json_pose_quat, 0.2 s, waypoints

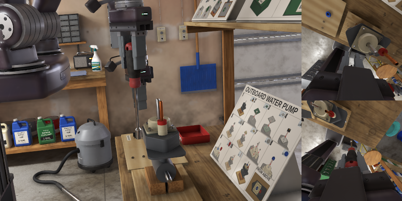R 330 -306 432, -1 0 -100, 58 -82 -1, 32. L 361 -60 273, 1 1 -100, 26 -96 0, 19. Base. Camera 267 -1110 533, 12 97 -23, 99 -14 -7
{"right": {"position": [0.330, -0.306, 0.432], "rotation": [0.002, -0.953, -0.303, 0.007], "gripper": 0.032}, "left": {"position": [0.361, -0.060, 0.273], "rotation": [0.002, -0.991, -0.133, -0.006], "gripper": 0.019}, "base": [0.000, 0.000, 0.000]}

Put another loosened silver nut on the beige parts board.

{"right": {"gripper": 0.023}, "left": {"position": [0.364, -0.114, 0.272], "rotation": [-0.002, -0.991, -0.132, -0.003]}}
